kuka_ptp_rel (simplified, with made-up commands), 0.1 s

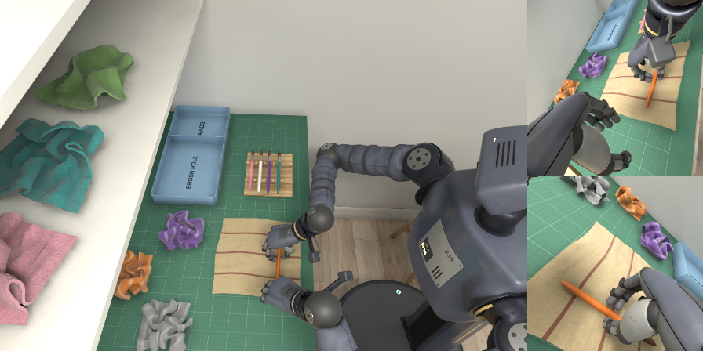R joints 45 43 -59 129 26 -98 74, 468 -160 801, 0 0 -100, 99 -17 0, 17, tips 15 30 125, 23 62 125, 6 63 125, -10 40 64, -22 39 59. L joints 71 34 -66 115 67 -74 21, 480 19 903, 0 0 -100, -58 82 0, 45, tips 15 -17 124, 21 -77 126, 4 -77 125, -12 -78 122, -28 -80 109. Torso joints 588. Base. Camera 581 355 1840, -8 -62 -78, -99 12 0

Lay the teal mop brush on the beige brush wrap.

R: PTP_REL {A1 1.05, A2 -0.16, A3 1.01, A4 0.62, A5 1.46, A6 -1.49, A7 -0.33}
R: GRIP(16.8)
L: GRIP(44.9)
